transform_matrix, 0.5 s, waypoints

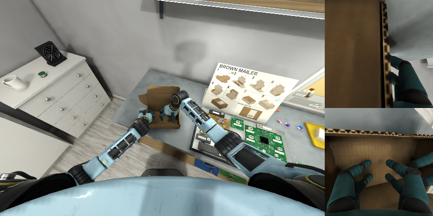R 475 -24 25, 0 32 -95, 0 95 32, 30, tips 18 -24 131, 19 23 131, -19 23 131, -19 -22 131. L 505 102 31, 76 0 -65, 1 100 1, 3, tips 19 7 129, 19 -13 128, -19 -13 130, -19 7 130. Base. Head 0 56. Camera 121 -2 668, 56 0 -83, 0 -100 0
right matrix: -1.000 0.000 -0.001 0.475 -0.001 0.948 0.317 -0.024 0.001 0.317 -0.948 0.025; gripper: 0.030; thumb: 0.018 -0.024 0.131; index: 0.019 0.023 0.131; middle: -0.019 0.023 0.131; ring: -0.019 -0.022 0.131
left matrix: -0.645 0.008 0.764 0.505 0.013 1.000 0.000 0.102 -0.764 0.010 -0.645 0.031; gripper: 0.003; thumb: 0.019 0.007 0.129; index: 0.019 -0.013 0.128; middle: -0.019 -0.013 0.130; ring: -0.019 0.007 0.130
base: 0.000 0.000 0.000
head: -0.002 0.980

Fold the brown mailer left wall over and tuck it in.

right matrix: -1.000 -0.001 -0.002 0.475 -0.002 0.948 0.317 -0.024 0.002 0.317 -0.948 0.020; gripper: 0.039; thumb: 0.018 -0.032 0.133; ring: -0.019 -0.028 0.132
left matrix: -0.633 -0.004 0.774 0.506 0.000 1.000 0.004 0.103 -0.774 0.002 -0.633 0.031; gripper: 0.000; thumb: 0.019 -0.009 0.121; index: 0.019 0.005 0.119; middle: -0.019 0.016 0.113; ring: -0.019 -0.016 0.116
base: 0.001 -0.013 0.015
head: -0.005 0.979
